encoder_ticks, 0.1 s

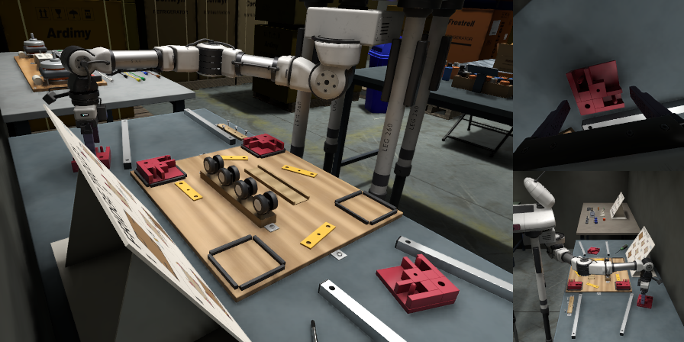R joints 74 93 -89 64 -88 92 -157, 724 -431 39, 0 0 -100, -54 -84 0, 108. Torso joints 559. Base. Camera 1132 445 420, -71 -55 -45, -63 78 5
2886,3105,1037,2776,1046,3097,261,108,559,0,0,2048

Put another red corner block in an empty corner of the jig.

2888,3089,1026,2779,1037,3080,263,108,559,0,0,2048
